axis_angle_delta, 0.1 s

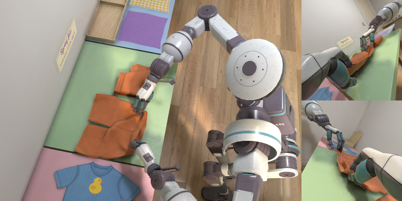R 616 -20 798, 10 46 -88, 46 77 45, 0, tips 21 49 153, 30 69 155, 6 69 154. L 574 219 814, 37 -36 -86, -62 59 -52, 32, tips 21 -32 153, 30 -84 155, 6 -84 155. Base. Camera 481 874 2389, 5 -52 -85, -98 -19 6

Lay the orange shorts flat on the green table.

right position: 0.0 0.0 0.0; gripper: 0.7; thumb: 0.1 -0.5 0.1; index: 0.0 0.1 0.0; middle: 0.0 0.2 0.1
left position: 0.0 0.0 0.0; rotation: -0.16 0.91 -0.39 0.2; gripper: 3.4; thumb: 0.0 0.0 0.0; index: 0.0 -0.1 0.0; middle: 0.0 -0.1 0.0
base: 0.0 0.0 0.0
